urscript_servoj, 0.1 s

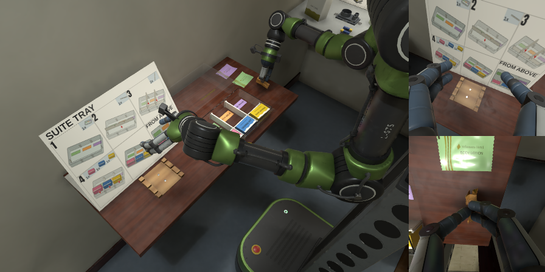R joints 12 12 71 35 -100 66, 511 -253 48, 1 -3 -100, 23 -97 3, 0, tips 0 -18 143, 12 -5 142, -12 -4 144. L joints 30 -16 116 52 -69 55, 508 353 220, 72 26 -64, 34 -94 0, 82, tips 0 50 145, 12 -49 146, -12 -49 147. Torso joints 816. Base. Camera 56 664 895, 40 -47 -79, -74 -67 2
servoj([0.2121, 0.2166, 1.2406, 0.6082, -1.7457, 1.1479]) # right
rq_move(255) # right
set_thumb([0.000, -0.018, 0.143]) # right
set_index([0.012, -0.005, 0.142]) # right
set_middle([-0.012, -0.004, 0.144]) # right
servoj([0.5288, -0.2729, 2.0333, 0.9152, -1.1999, 0.9615]) # left
rq_move(89) # left
set_thumb([0.000, 0.050, 0.145]) # left
set_index([0.012, -0.049, 0.146]) # left
set_middle([-0.012, -0.049, 0.147]) # left
set_torso([0.816])
set_base([0.000, 0.000, 0.0000])

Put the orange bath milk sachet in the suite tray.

servoj([0.1570, 0.1348, 1.4952, 0.6271, -1.8016, 1.2354]) # right
set_thumb([0.000, 0.004, 0.132]) # right
set_index([0.012, -0.019, 0.134]) # right
set_middle([-0.012, -0.021, 0.134]) # right
servoj([0.5298, -0.2733, 2.0329, 0.9161, -1.2002, 0.9603]) # left
rq_move(90) # left
set_base([0.000, 0.000, -0.0001])
